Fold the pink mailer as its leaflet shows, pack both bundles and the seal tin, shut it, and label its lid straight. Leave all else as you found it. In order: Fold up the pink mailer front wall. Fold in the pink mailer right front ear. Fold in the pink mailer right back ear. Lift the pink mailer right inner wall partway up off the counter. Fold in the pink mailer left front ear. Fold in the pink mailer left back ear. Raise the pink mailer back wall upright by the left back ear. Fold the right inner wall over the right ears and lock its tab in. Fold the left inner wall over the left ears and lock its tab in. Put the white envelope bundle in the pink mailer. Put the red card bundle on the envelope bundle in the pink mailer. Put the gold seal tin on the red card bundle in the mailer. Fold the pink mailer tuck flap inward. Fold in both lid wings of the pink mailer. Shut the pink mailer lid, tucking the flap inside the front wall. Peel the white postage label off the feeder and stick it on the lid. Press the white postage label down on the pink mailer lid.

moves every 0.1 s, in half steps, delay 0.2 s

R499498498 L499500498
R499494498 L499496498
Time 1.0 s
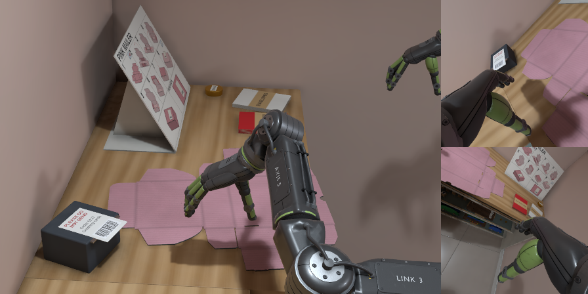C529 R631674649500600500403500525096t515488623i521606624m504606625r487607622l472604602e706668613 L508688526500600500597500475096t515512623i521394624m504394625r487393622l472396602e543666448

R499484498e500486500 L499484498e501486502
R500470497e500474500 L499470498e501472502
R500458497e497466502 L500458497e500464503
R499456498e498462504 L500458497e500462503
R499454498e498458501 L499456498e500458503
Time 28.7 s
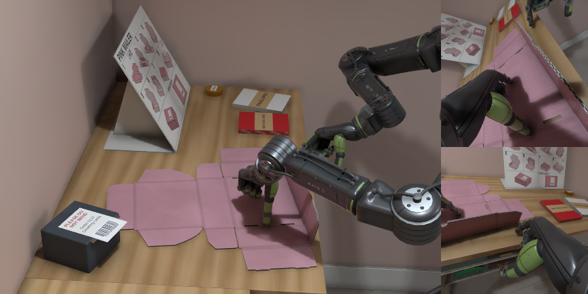C529 R568716618463586465420489559057t515497624i515596625m506544575r490540567l479539560e604678695 L531717573492600500518501402071t515513623i515397625m506456575r490460566l478461560e594671502

R443490511505474496500t500507500i500494500
R448490499507470496500t500506500i500494500e499458517
R449492491510470497500t500506500i500495500
R455492482511470496500t500505500i500495500
R461492476511470496500t500505500i500495500
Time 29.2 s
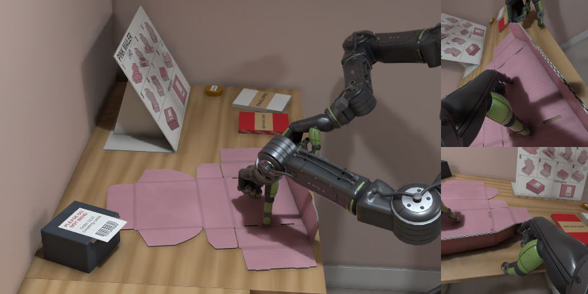C529 R552714622472588463410490543043t515507624i515586625m506544575r490540567l479539560e606667703 L531717573492600500518501402071t515513623i515397624m506456575r490460566l478461560e594671501

R470490470514470498500t500504500i500495500
R479488465516468497500t500504500i500495500
R486488460516468497500t500503500i500495500
R492488461518468499500t500504500i500495500
R500488460519468500500t502499500i500495500e469476474
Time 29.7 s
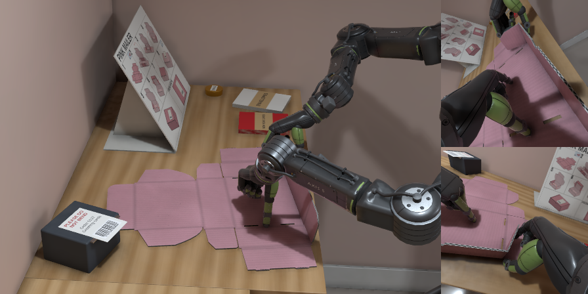C529 R544712616486594468401490514032t515514624i515578625m506544575r490540567l479539560e600662700 L531717573492600500518501402071t515513623i515397625m506456575r490460566l478461560e594671501

R507488460520470502500i500495500
R509492468518476503500i501495500
R509496476515482502500i501495500
R507498483513486502500i500498500
R508498485511488503500t500508500i500494499m500500499r500500499l500500499
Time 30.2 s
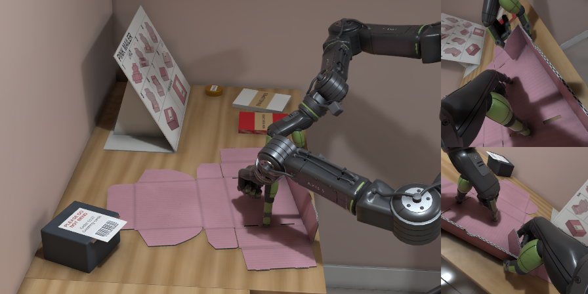C529 R544709606492598482402489484030t515513624i515571625m506543575r490540567l479539560e592657693 L531717573492600500518501402071t515513623i515397625m506456575r490460566l478461560e594671502

R507500488509490503500t501516499i502487497m500500497r500500497l500500498
R507500488507490502500t501521497i502482495l500500497
R507498489507490502500t501511498i501492497m500500497r500500497
R505498490507490502500t501508498i500497499m500500497r500500497l501500497
R503498491507490502500t501506499i500499500m500500497r500500497
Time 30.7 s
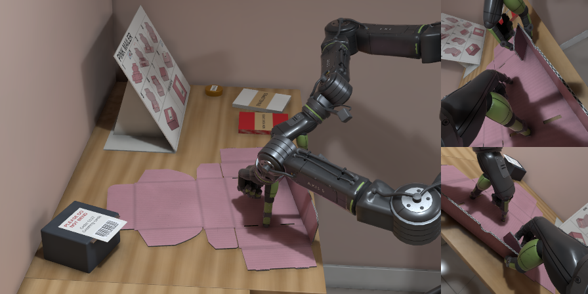C529 R546709603492599491405489471013t515523624i517559623m506543572r490540564l479539558e589656690 L531717573492600500518501402071t515513623i515397625m506456575r490460566l478461560e594671502

R505498490507492502500t501499500i500504501m500500497r500500497l501501498
R506498492t501502500i500500501m500500497r500500497l500500498
R506500492t501502500i500498501m500500497l500500498
R506500494t501504500m500500497r500501497l500500498
R505500496t500505499i500495499m500500497l500501498
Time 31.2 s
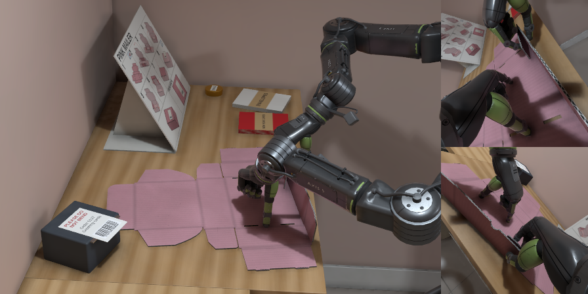C529 R548709601490599496407489464009t516527623i517559623m506544568r490540560l479540554e588655688 L531717573492600500518501402071t515513623i516397625m506456575r490460566l478461560e594671502

R503500497t500505499i500495499m500501498
Rt501505499i501495499m500501498r499501499l500501499 Li501511503
Rt501505499i501495499m500501499l500501499
Rt501506499i501494498r500501499
Rt501507499i501494498r500502499 Lt500489502
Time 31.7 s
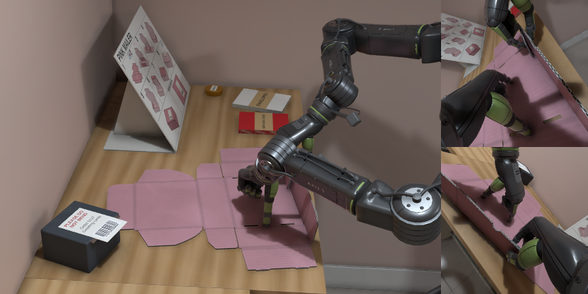C529 R549709600490599496407489464003t516531623i517554624m506544563r490541557l479540552e588655687 L531717573492600500518501402071t515513623i515397625m506456575r490460566l478461560e594671502

Rt501508498i501493498l500501500
Rt501509498
Rt501509498i501492498 Lt500489503
Rt501510498i501491497 Lt500490503
Rt502512497i502489496 Li500510502
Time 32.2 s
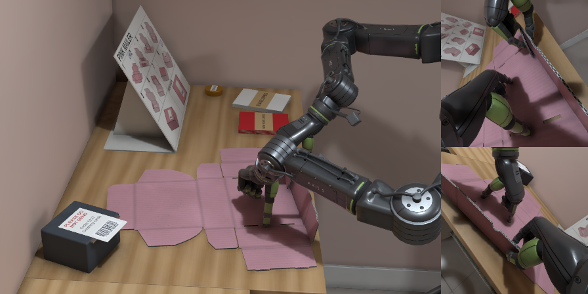C529 R549709600490599496407489464002t516532623i517553624m506545563r490543556l478542551e588655687 L531717573492600499518501402071t515513622i515397625m506456575r490460566l478461560e594671502

hold
R495500497t501505498i501495498
R488498493t500499500i500501500 Lt501490502i501509502
R485494492t499497500i499503500 Li501510502
R488490493t500496500i499505500
